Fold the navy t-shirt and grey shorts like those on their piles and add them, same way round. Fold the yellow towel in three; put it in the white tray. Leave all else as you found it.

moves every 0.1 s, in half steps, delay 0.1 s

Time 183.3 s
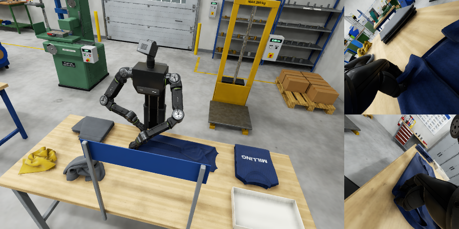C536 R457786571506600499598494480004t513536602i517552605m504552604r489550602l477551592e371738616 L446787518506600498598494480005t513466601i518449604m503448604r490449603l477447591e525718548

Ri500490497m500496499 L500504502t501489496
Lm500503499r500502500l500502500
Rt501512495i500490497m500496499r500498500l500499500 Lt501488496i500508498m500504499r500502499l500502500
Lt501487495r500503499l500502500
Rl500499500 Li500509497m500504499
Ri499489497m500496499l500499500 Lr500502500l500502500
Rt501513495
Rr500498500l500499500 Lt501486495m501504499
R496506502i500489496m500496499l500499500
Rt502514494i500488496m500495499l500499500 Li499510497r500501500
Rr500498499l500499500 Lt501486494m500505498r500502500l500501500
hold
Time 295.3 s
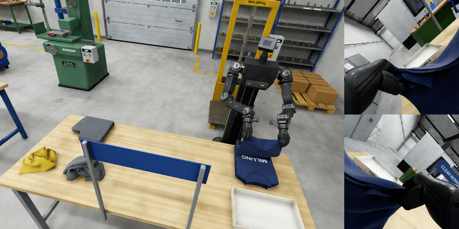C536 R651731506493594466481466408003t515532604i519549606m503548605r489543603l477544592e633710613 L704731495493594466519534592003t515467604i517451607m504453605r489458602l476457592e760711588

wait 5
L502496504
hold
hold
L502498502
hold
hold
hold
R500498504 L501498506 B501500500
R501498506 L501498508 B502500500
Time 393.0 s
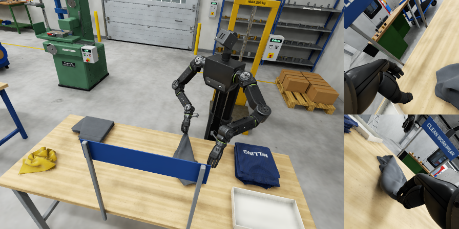C536 R548763553494597475479474406000t513538602i517549606m503547604r489543602l477544592e530710656 L571723444503600504559495581048t513491604i518431605m503430606r489429602l477428592e649667498

R530498460498486500500e494498453 B497500474
R527500462500486498500e494498453 B496500474
R529498462500486498500e498498456 B496499474
R529496462500486500500e498498456 B497499474
R529496464500486500500 B497499475
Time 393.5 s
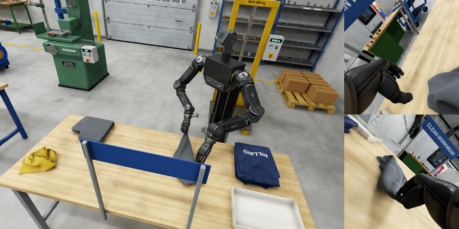C536 R548763553495597475479474406000t513538602i517549606m503547604r489543602l477544592e533710657 L556723451503600504566495575048t513491604i518431605m503430606r489429602l477428592e639667497

R525498464500486500500 B496500476
R527498464500488500500 B496500476
R527498464498488500500 B497500476
R527498466500488500500 B497499477
R525498468500488500500 B497499478
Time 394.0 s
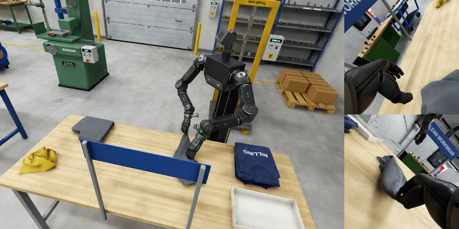C536 R548763553495597475479474406000t513538602i517549606m503547604r489543602l477544592e537710658 L543723459503600504572495569048t513491604i518431605m503430606r489429602l477428592e629667498

R523498468500488500500 B497499478
R525496468498488500500 B497500479
R525498470500488500500 B497500480
R523498470500490500500 B497500481
R520498474500490500500 B497499481
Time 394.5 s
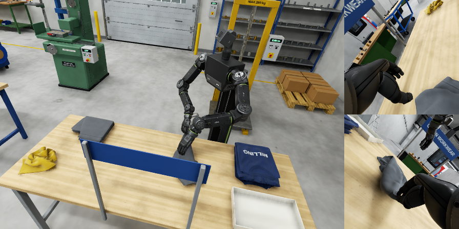C536 R548763553495597475480474406000t513538602i517549606m503547604r489543602l477544592e541709658 L532723466504600503577495564048t513491604i518431605m503430606r489429602l477428592e621667499

R520498476500490500500 B498500482
R518498477500490500500 B498500483
R518498477500492500500 B498500484
R518498477500492500500 B498499485
R518498481500494500500 B498499487
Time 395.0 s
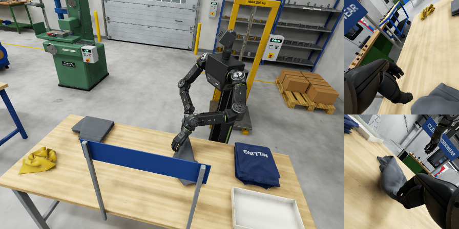C536 R548763553495597475480474406000t513538602i517549606m503547604r489543602l477544592e543709659 L523723473504600503581495559048t513491604i518431605m503430606r489429602l477428592e614667500

R516496481498492500500e494490475 B498500488
R514498483e492490475 B498500488
R511498485500494500500e494492477 B499500489
R511498487500494500500e496494480 B499500491
R511498491e497496484 B499500492
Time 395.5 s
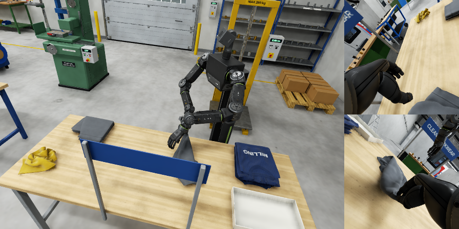C536 R548763552495597475480474406000t513538602i517549606m503547604r489543602l477544592e545708658 L518723477504600503583495556048t513491604i518431605m503430606r489429602l477428592e610667501

R509498491500496500500 B499500493
R509498493 B499500494
R507496495 B499500496
R506498497500498500500 B499499497
B500500498
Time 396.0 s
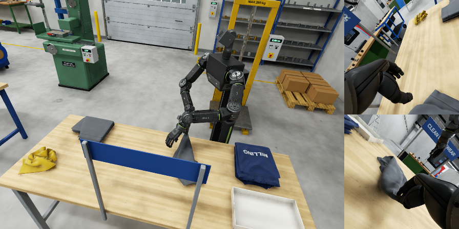C536 R548763552495597475480474406000t513538602i517549606m503547604r489543602l477544592e546707658 L515723480504600503584495554048t513491604i518431605m503430606r489429602l477428592e608667501

hold
R502498502
hold
hold
hold
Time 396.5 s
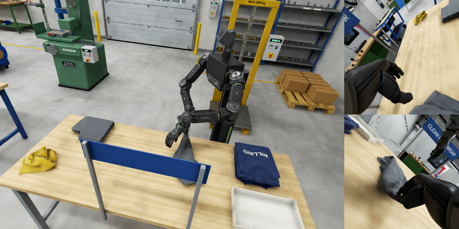C536 R548763552495597475480474405000t513538602i517549606m503547604r489543602l477544592e545707658 L515723480504600503584495554048t513491604i518431605m503430606r489429602l477428592e607667501

hold
hold
R502496502e496502498 L502504502e496508502
Re492508499 L502512502e496516502
Re488516501 L502522504e496526502
Re484522503 L502530504e496534502
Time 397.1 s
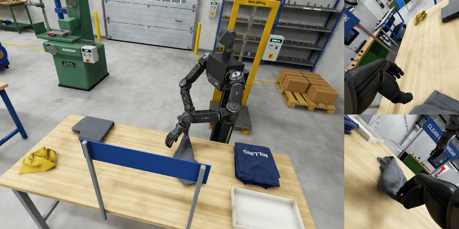C536 R549763552495597475480474405000t513538602i517549606m503547604r489543602l477544592e545708658 L515724480504600503584495554048t513491604i518431605m503430606r489429602l477428592e607669501

Re482526502 L502536504e496540502
R500496502e480530502 L502542504e496548502
Re480534502 L502548502e496552502
Re478536502 L502552502e496556502
Re478536500 L502554502e496556502
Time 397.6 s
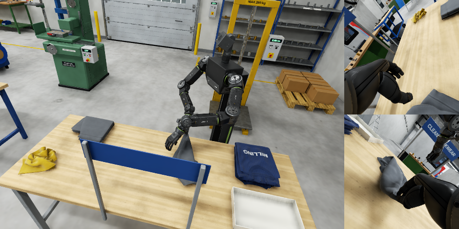C536 R548763552495597475480474405000t513538602i517549606m503547604r489543602l477544592e541714659 L515732480504600503584495554048t513491604i518431605m503430606r489429602l477428592e607678501

Re478536498 L502552504e496556502
R502498502e480534498 L502550504e496554502
Re482532496 L502544504e496550502
R502500502e484528497 L502538502e496544502
Re486522497 L502532502e496536502
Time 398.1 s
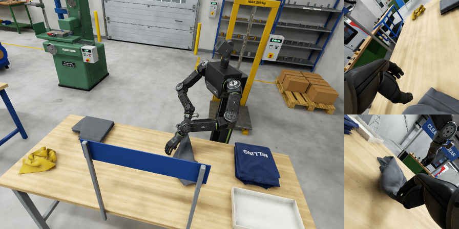C536 R548763552495597475480474405000t513538602i517549606m503547604r489543602l477544592e538721659 L515743480504600503584495554048t513491604i518431605m503430606r489429602l477428592e607688501

L502522502e496526502
hold
L502504504
hold
L502500504
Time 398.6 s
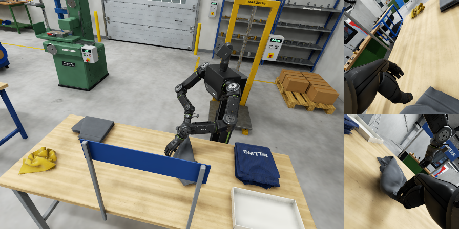C536 R548763552495597475480474405000t513538602i517549606m503547604r489543602l477544592e537723659 L515746480504600503584495554048t513491604i518431605m503430606r489429602l477428592e607691501

hold
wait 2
L500510504500498500500t500499500i500501500m500501500r500502500l500501500
L499526506500496500500
L497548508500494500500
L497566510500490500500
